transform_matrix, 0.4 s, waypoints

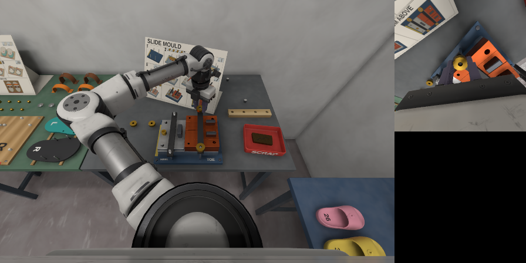R 732 -12 107, 1 0 -100, -59 -81 0, 31. Base. Head 0 54. Camera 243 0 609, 58 0 -81, 0 -100 0
matrix: 0.809 -0.588 0.005 0.732 -0.588 -0.809 -0.001 -0.012 0.005 -0.002 -1.000 0.107; gripper: 0.031
base: 0.000 0.000 0.000
head: 0.001 0.949

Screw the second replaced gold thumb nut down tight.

matrix: 0.815 -0.579 0.006 0.732 -0.579 -0.815 0.006 -0.012 0.001 -0.008 -1.000 0.107; gripper: 0.043
head: -0.001 0.948
